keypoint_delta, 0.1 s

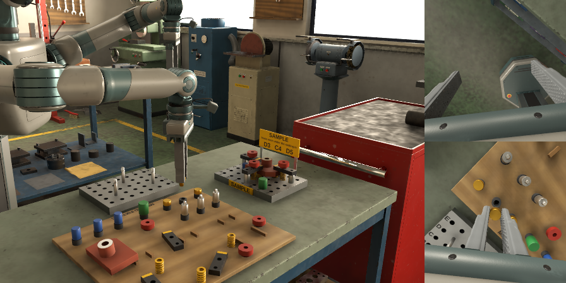R -80 450 1087, 0 100 0, -13 0 -99, 20. L -153 267 1675, 0 100 0, -4 0 -100, 128. Base. Camera 540, 0 31 95, 100 -1 0

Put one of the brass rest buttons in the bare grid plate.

R465460518498500492501500509 L500500500500500500500500500 B500500500
